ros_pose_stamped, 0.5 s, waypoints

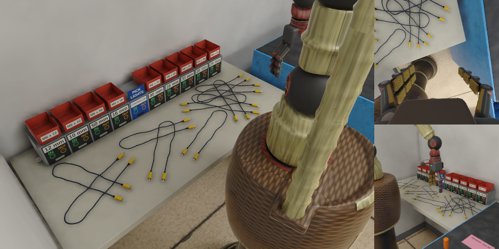R 199 -429 260, -1 0 -100, -52 -85 1, 118. Base. Camera -44 602 883, 43 -60 -68, -82 -57 -2
pose: {position: {x: 0.1995, y: -0.4288, z: 0.2597}, orientation: {x: 0.963, y: -0.270, z: -0.004, w: 0.003}}
gripper: {position: 0.1183}
base: {forward: 0.0000, left: 0.0000, turn_left: 0.000}

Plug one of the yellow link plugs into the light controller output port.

pose: {position: {x: 0.3082, y: -0.3292, z: 0.2050}, orientation: {x: 0.801, y: -0.598, z: 0.002, w: -0.002}}
gripper: {position: 0.0517}
base: {forward: 0.0004, left: -0.0010, turn_left: -0.001}
